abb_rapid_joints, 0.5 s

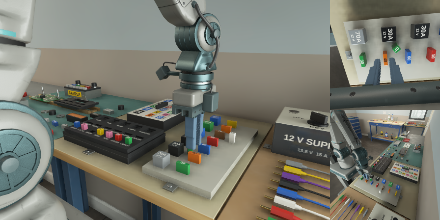R joints 0 10 -16 131 4 40 71, 400 -88 67, 0 0 -100, 100 1 0, 17. Torso joints 475. Base. Camera -12 -294 275, 79 54 -29, 57 -82 0
MoveAbsJ [-0.4,9.5,-15.9,131.0,3.9,40.0,71.2], vmax, fine, tool0;
g_MoveTo 16.7;
Set_torso [475.2];
Set_base [0.0,0.0,0.0];

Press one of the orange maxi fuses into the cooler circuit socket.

MoveAbsJ [-0.1,10.2,-16.0,131.0,4.0,39.1,70.8], vmax, fine, tool0;
